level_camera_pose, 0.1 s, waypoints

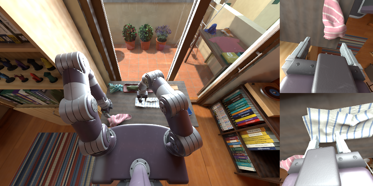R 24 831 448, 2 100 -1, 100 -2 2, 51. L -250 736 291, 0 100 1, 0 1 -100, 94. Base. Head 0 57. Camera 895, 0 84 54, 100 0 0
R506708362502600499600498502051 L438684323500600501500501400094 B500500500 E500500

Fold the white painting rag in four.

R503709363500600499600500505052 B500499500 E499500
